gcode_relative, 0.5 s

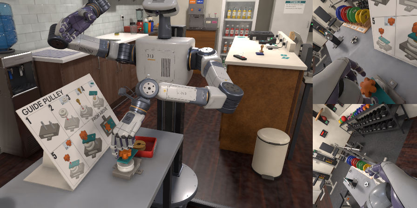R 537 -161 485, 76 62 -20, 52 -77 -38, 96, tips 15 -12 123, 21 106 124, 4 106 125, -13 107 122, -28 104 102. L 650 52 90, 0 0 -100, -95 32 0, 36, tips 20 -13 125, 16 -83 125, 7 -43 68, -10 -40 60, -22 -40 54. Camera 1271 386 553, -87 -31 -39, -33 94 0

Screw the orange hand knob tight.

T1 G91 G1 X0.0 Y0.1 Z0.0
T2 G91 G1 X-19.3 Y5.8 Z64.7 A-0.5 B-4.9 C-5.1 S35.0
T2 M100 (thumb) -1.8 -0.3 0.1
T2 M100 (index) -0.4 1.7 0.0
T2 M100 (middle) 0.0 0.2 3.8
T2 M100 (ring) 0.1 -0.7 4.1
T2 M100 (little) 0.3 0.8 5.5
